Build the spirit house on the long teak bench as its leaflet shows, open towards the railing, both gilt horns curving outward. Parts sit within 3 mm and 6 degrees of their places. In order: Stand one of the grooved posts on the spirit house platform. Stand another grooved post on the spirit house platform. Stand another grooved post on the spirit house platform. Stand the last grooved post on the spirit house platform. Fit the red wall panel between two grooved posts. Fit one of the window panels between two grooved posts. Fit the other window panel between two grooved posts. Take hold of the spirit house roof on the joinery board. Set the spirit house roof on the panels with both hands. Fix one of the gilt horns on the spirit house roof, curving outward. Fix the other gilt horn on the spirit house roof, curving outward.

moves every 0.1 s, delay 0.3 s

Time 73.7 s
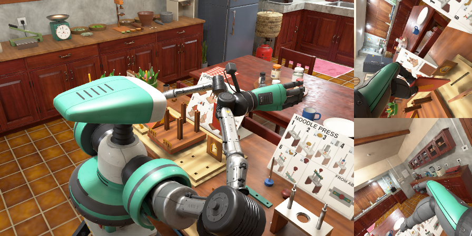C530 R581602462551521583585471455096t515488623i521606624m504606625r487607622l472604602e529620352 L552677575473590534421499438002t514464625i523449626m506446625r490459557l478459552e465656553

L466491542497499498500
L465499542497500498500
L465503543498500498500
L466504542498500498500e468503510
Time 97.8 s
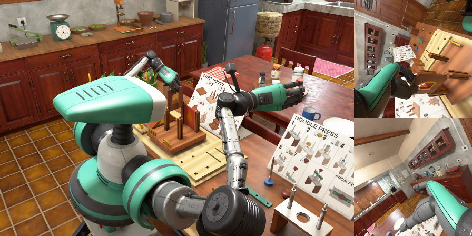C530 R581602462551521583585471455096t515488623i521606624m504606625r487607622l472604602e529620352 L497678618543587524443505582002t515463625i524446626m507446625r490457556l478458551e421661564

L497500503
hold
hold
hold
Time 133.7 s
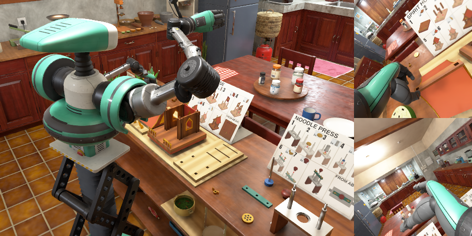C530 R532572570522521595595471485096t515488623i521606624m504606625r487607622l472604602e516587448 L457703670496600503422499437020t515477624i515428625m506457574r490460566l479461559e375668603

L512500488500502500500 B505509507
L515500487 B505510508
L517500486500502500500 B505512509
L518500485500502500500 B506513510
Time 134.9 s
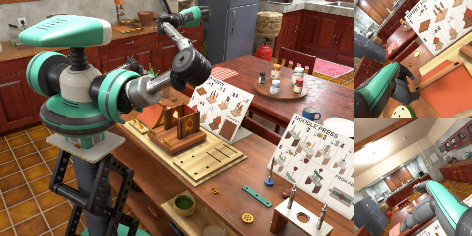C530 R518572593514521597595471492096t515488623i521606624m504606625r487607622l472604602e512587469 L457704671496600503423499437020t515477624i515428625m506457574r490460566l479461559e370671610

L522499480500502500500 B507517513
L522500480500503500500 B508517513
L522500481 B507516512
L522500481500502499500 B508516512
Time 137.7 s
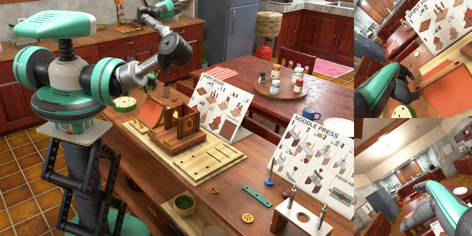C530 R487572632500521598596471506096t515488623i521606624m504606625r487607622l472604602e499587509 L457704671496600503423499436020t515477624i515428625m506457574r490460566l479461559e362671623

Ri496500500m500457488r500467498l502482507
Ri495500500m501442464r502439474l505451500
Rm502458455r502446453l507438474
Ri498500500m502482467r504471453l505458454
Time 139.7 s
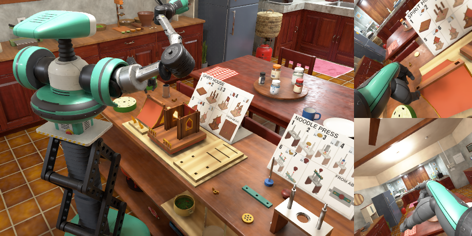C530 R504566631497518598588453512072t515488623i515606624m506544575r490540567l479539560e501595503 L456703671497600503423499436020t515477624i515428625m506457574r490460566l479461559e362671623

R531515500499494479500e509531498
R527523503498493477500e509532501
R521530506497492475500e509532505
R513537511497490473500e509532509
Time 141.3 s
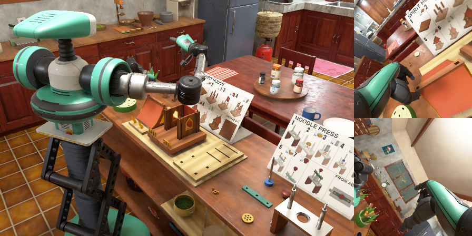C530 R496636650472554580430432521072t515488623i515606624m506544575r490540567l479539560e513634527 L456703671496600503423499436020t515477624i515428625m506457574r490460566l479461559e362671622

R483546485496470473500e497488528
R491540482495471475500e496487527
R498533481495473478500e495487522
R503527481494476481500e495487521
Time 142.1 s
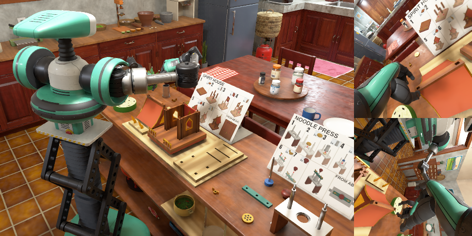C530 R485671637467582547412491454072t515488623i515606624m506544575r490540567l479539560e510625547 L456704671496600503423499436020t515477624i515428625m506457574r490460566l479461559e362671622

R508501491496491493500
R505503493496495495500
R502501497498498498500
hold
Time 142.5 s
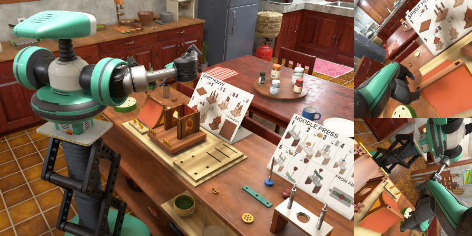C530 R490674631471589536421499439072t515488623i515606624m506544575r490540567l479539560e509621551 L456703671496600503423499436020t515477624i515428625m506457574r490460566l479461559e362671623

hold
hold
R497506504t500505501i500495501 L501503500t500498500i500501500
R493513508t500511502i500489502 L501506500500501500500t500493499i500505499m500500499r500500499l500499499
R490520512t500511501i500488501 L502508499t500498500i500501500m500499500r499500500l500499500
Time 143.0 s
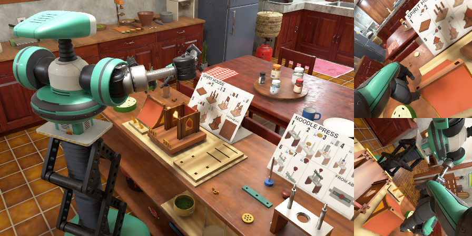C530 R490675630472590534422499437072t515488623i515606624m506544575r490540567l479539560e508620552 L456704671496600503423499436020t515477624i515428625m506457574r490460566l479461559e362671623

R489522514500500499500t500512500i500487500 L501506500t500502500m500500501r500500501
R488524515t500510500i500489500 L501504500m500500501r500500501l500500501
R488524515t500511500i500488500
R488525515t500512500i500488500
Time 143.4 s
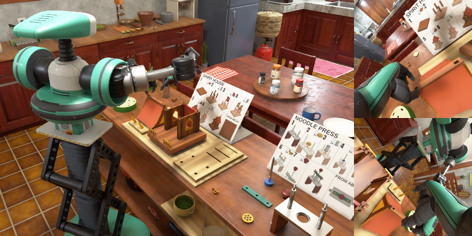C530 R487680634472590534422499437054t515499625i515593626m506544575r490540567l479539560e507622555 L457706671496600503422499437015t515474624i516430625m506457574r490460566l479461559e362671622

R488524514t500510500i500488500
R490525512500499499500t500510500i500495500
R492525510t500509500i500495500
R495525507t500501499i500495499m500500499r500500499
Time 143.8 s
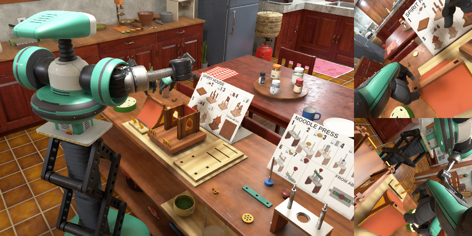C530 R483691640473590534422500437032t515513625i515577625m506544575r490540567l479539560e504626562 L457707671496600503422499437019t515477624i516429625m506457574r490460567l478461560e363672622

R497523504t501510498i501484497m500500497r500500497l500501498
R498519501t500500499i499500500m500500501r500501500l500501500
R499514500t500510499i500494499m500500499r500501499l500500499
R500508500t499498501i499506501m500500502r500500501l500500501
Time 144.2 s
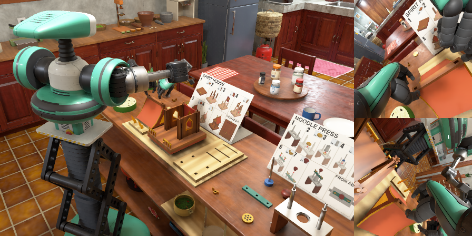C530 R480702644473591533423500437018t515522624i516567624m506544573r490540565l479539559e500632569 L457707671496600503422499437019t515477624i516429625m506457574r490460567l478461560e363672622

hold
Rm500500501
hold
hold
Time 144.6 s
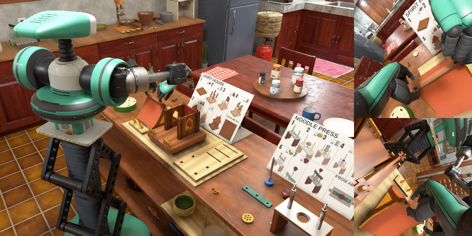C530 R479706644473590533423500437016t515525624i515568625m506543574r490540566l478539559e499634569 L457707671496600503422499437019t515477624i516429625m506457574r490460567l478461560e363672622

R499506500500501500500 L500506500
R499512501 L500512500501501500500
R499515501500501501500 L499515500
R500514501 L499514500
R499513500 L499513500
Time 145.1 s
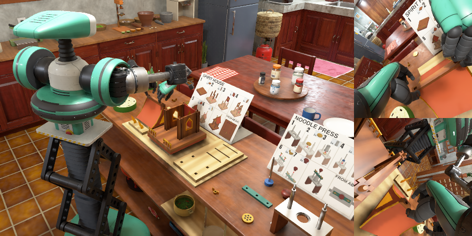C530 R479709644473590533422500437018t515523624i515569625m506543574r490540566l478540559e499636570 L457709671496600503422499437019t515477624i516429625m506457574r490460567l478461560e363672621

R499510500 L500510499
R500506500 L500505499
hold
L500500500
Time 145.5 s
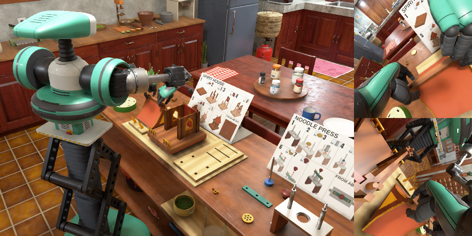C530 R479714644473590534422500438018t515523624i515569625m506543574r490540566l478540559e497638571 L457714671496600504422499438019t515477624i516429625m506457574r490460567l478461560e362674620

hold
Rt500503500i500499500 Lt500497500i499501500
Rt500506500i500496500 Lt500495500i499504500
Lt500495500
Rt500505500i500496500 Lt500496500i500505500
Rt500504500i500496500 Lt500496500i500505500
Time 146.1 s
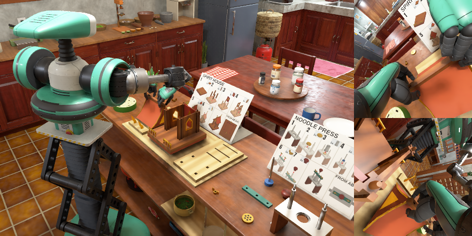C530 R479715644473590534422500438018t515524624i515569625m506543574r490540566l478540559e497639571 L457715671496600504422499438019t515476624i515429625m506457574r490460567l478461560e362674620

Rt500504500i500496500 Lt500496500i500505500
Rt500504500i500496500 Li501505500
Rt500504500i500496500 Lt500496500i501505500
Rt500504500i500501500 Lt500496500i501505500
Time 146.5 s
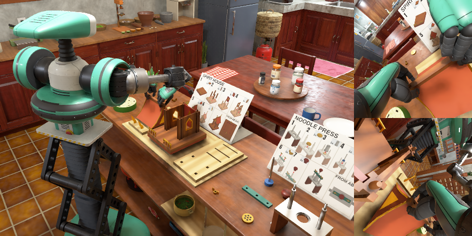C530 R479715644473590534422500438007t515531624i515564625m506543574r490540566l478540559e497639571 L457715671496600504422499438009t515470624i515435625m506457574r490460567l478461560e362674620

Rt501505498i501494498 Lt499500500i500502500
Rt502516494i503483494m500500497r500501498l501500498 Lt501490496i501511496m500500499r500500498l501500499
Rt503525489i505474489r500500497 Lt502479492i503521491m500500497r500500497l501500497
Rt503527488i505473488m500500497l501500497 Lt503471488i505527487r500500497
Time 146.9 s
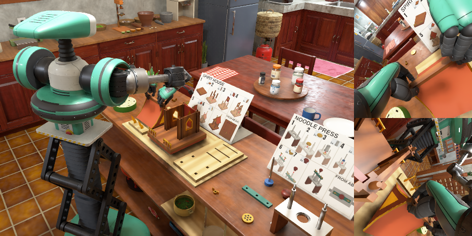C530 R479715644473590534422500438004t515534625i515563625m506543574r490540566l478540559e497639571 L457715671496600504422500438005t515468625i516439626m506457574r490460567l478461560e362674620

Rt503527488i505473488m500500497r500500497 Lm500500497r500500497l501500497
R500498499m500500497r500500497l500500498 Lt503472488i505527487m500500497r500500497
R500494499m500500497r500500497l500500498 L500494500m500500497r500500497l500500498
R500489499m500500497r500500497l500500498 L500489500m500500497r500500497l500500498
R500485500e503490497 L500485500
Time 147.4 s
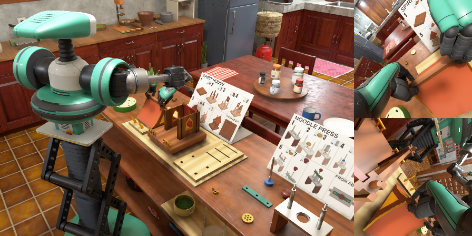C530 R479715644473590534422500438001t515536624i516561625m506544570r490540562l479540556e497639571 L457715671496600504422499438002t515466624i516441625m506456571r490460563l479461556e362674620

R499485499m500500497r500501497l500501498e502488498 L500483499m500500497r500499497l500499498
R499488498e502493499 L499486499
Rm500500497l500501498 Lm500500497r500499498l500499498
Rm500501498r499501499
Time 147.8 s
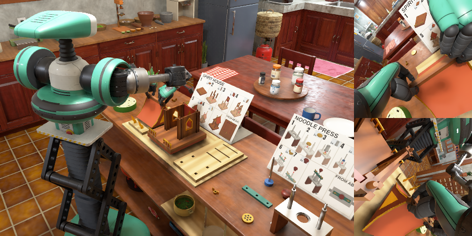C530 R479712644473590533422500438001t516536624i517560625m506544567r491540559l479540554e498637570 L457713671496600503422499438002t516466624i517441625m506456568r490460560l479461554e362674621

Lm500499498r500499499l500499499
R500497499
Rr500502499l500501499
L499496498m500499499r499499499l501502502
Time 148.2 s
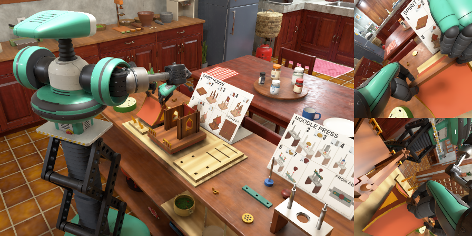C530 R479710644473590534422500438002t516536624i517560625m506544563r490541557l478541552e498636570 L457710671496600504422499438002t516466624i517441625m506456564r490459557l478459552e362673621

hold
hold
Ll502502502
hold
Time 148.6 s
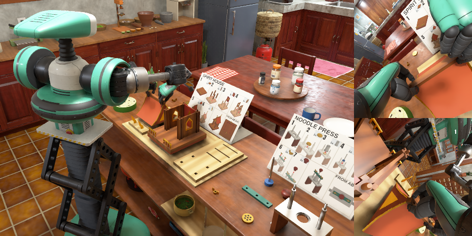C530 R479710644473590534422500438002t516536624i517560625m506545563r490543556l478542551e498636570 L457710671496600504422499438003t516466624i517441625m506455563r490458557l478459552e362673621

hold
hold
L499496499
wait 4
L499495498
hold
hold
L499497499
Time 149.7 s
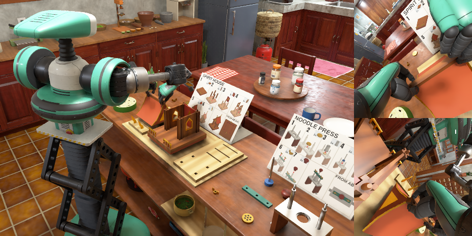C530 R479710644473590534422500438002t516536624i517560625m506545563r490543556l478542551e498636570 L457710671496600504422499438003t516466624i517441625m506454563r490458556l480462554e362673621

hold
Rt503527488l501498502
hold
Rl501498502
Rl502498502
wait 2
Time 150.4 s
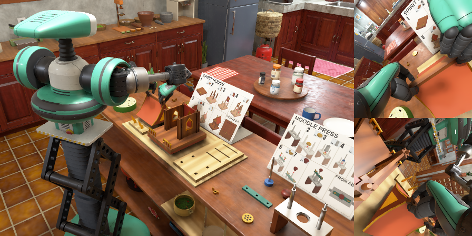C530 R479710644473590534422500438002t516536624i517560625m506545563r490543556l479540553e498636570 L457710671496600504422499438003t516466624i517441625m506454563r490458556l480462554e362673621

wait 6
R499496498
hold
hold
hold
R500489498 L499489499
R500481498 L499480499
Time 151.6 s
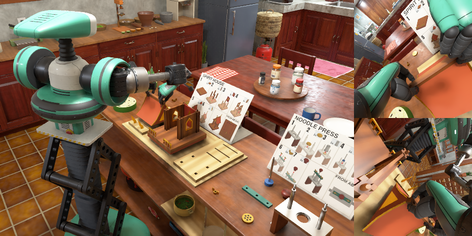C530 R479710644473590534422500438002t516536624i517560625m506545563r490543556l480538554e498636570 L457710671496600504422499438003t516466624i517441625m506454563r490458556l480462554e362673621

R500472499 L499471499
R499469498 L498468498
R499465498 L499464499
R499464498 L499464499
R497464498500501500500 L498463500500501500500
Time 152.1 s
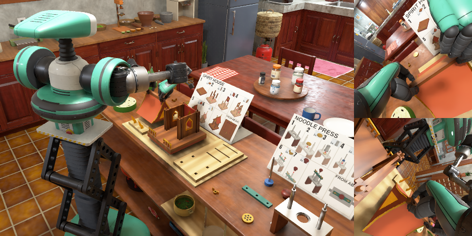C530 R479704644473590534422500438002t516536624i517560625m506545563r490543556l480538554e500633569 L457704671496600504422499438003t516466624i517441625m506454563r490458556l480462554e362671622

R495465498500503500500 L497464501500503500500
R489467498500506500500 L494466503500506500500
R483470499500509500500 L491470506500509500500
R479474499500511500500e506485487 L490473508500511500500e498491506
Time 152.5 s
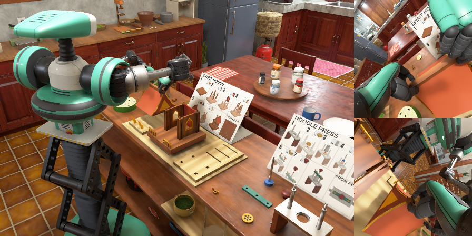C530 R479689644473590534421500439002t516536624i517560625m506545563r490543556l480538554e502626565 L457689671497600504421500438003t516466624i517441625m506454563r490458556l480462554e364666625

R478478500500511500500 L490477508500512500500e494487510
R478479500500512500500 L491479508500512500500
R477480500501512500500 L490479508500512500500
R477480500501512500500 L491480507500512500500
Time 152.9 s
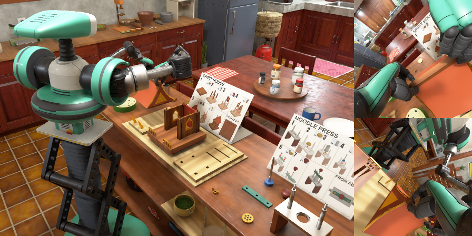C530 R473680644478590537415500448002t516536624i517560625m506545563r490543556l480538554e504622561 L454680673497600504415500447003t516466624i517441625m506454563r490458556l480462554e363663628

R477481500500512501500 L491480507500512500500
R477482500500512501500 L491482506500512500500
R477484501500512500500 L490482507500512500500
R477485502501512500500 L491485507500512500500
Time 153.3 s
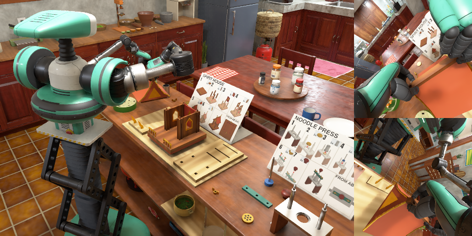C530 R463672646485590540407501464002t516536624i517560625m506545563r490543556l480538554e506616557 L451672677498600505407500464003t516466624i517441625m506454563r490458556l480462554e361657632

R477487502501512500500 L491486506500512500500
R477488502500512500500 L491488506500512500500
R476489502500512500500 L491489505500512500500
R476491503500512500500 L491490505500512500500
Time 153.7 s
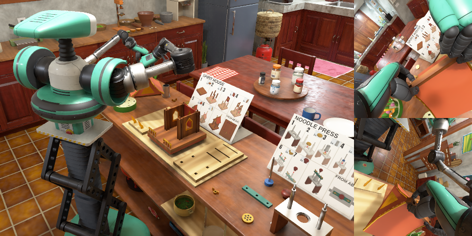C530 R455666647492590543402500481002t516536624i517560625m506545563r490543556l480538554e506613555 L447666680499600505402499481003t516466624i517441625m506454563r490458556l480462554e361652634

R476491503501512500500e494485504 L491490505500512500500
R476492504501512500500e492482505 L491490505500512500500
R476492504500512501500e490481507 L492491505500511500500
R479493503500511500500 L492492504500510500500
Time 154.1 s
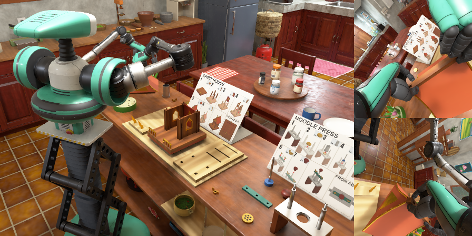C530 R447663649499590543400501496002t516536624i517560625m506545563r490543556l480538554e505609556 L445664683499600505400499496003t516466624i517441625m506454563r490458556l480462554e361649635

R481492503500509500500 L493492503501509500500
R485494501501507500500 L494493501501508500500
R489495500501505500500 L496494501500505500500
R494496499
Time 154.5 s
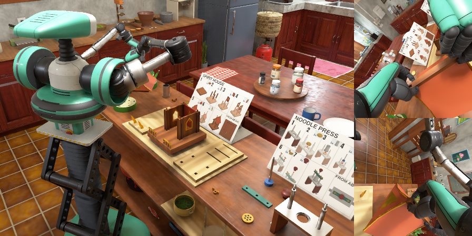C530 R438661651506590542401500513002t516536624i517560625m506545563r490543556l480538554e501602559 L441661685500600504401500512003t516466624i517441625m506454563r490458556l480462554e362645636

R498497499500501500500 L500497499500501501500
L500497499
hold
hold
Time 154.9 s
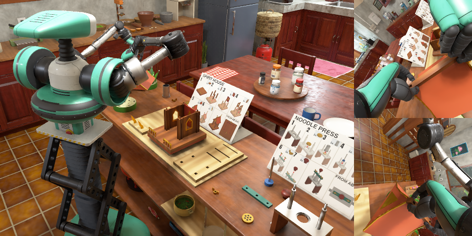C530 R434660652509590542402500520002t516536624i516560625m506545563r490543556l480538554e498598560 L440660686501600504402500520003t517466624i517441625m506454563r490458556l480462554e362642637

hold
B500500497
B500500489
B500501477
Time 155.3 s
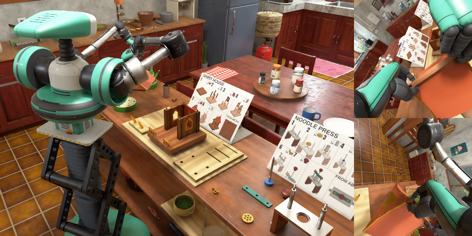C530 R434660652509590542402500521002t516536624i516560625m506545563r490543556l480538554e498598560 L440660686500600504402499521003t517466624i517441625m506454563r490458556l480462554e363642637

B501501464
B501501452
B501501442
B501502433
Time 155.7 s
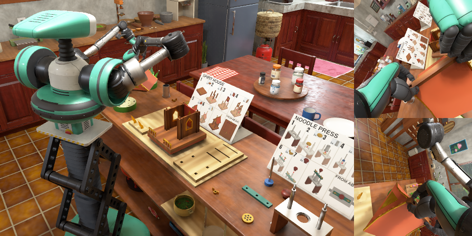C530 R440660650511590542404500526002t516536624i516560625m506545563r490543556l480538554e499598554 L448660683501600504404499527003t517466624i517441625m506454563r490458556l480462554e368642638

R499497497 B501502426
B501502421
B501502418
B502502418
